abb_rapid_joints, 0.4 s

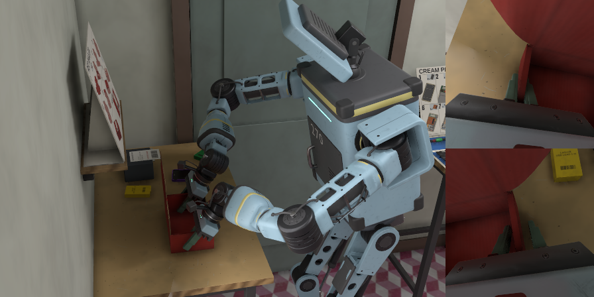R joints 89 29 -106 99 35 -69 91, 541 -134 24, 58 -8 -81, -6 -100 5, 36. L joints 79 24 -93 93 30 -69 79, 555 77 27, 61 -3 -80, -6 -100 -1, 9. Torso joints 495. Base. Camera 753 1320 1089, -21 -84 -50, -97 24 0
T_ROB_R: MoveAbsJ [89.1,28.6,-106.1,98.6,35.1,-69.3,90.8], vmax, fine, tool0;
T_ROB_R: g_MoveTo 35.7;
T_ROB_L: MoveAbsJ [79.5,23.9,-92.8,93.4,30.2,-69.2,78.6], vmax, fine, tool0;
T_ROB_L: g_MoveTo 9.1;
Set_torso [495.1];
Set_base [0.0,0.0,0.0];

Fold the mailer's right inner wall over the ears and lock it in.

T_ROB_R: MoveAbsJ [89.1,25.3,-109.2,96.1,32.8,-73.0,91.7], vmax, fine, tool0;
T_ROB_L: MoveAbsJ [79.4,23.6,-93.1,93.2,29.0,-69.2,79.1], vmax, fine, tool0;
T_ROB_L: g_MoveTo 6.3;
Set_torso [493.6];
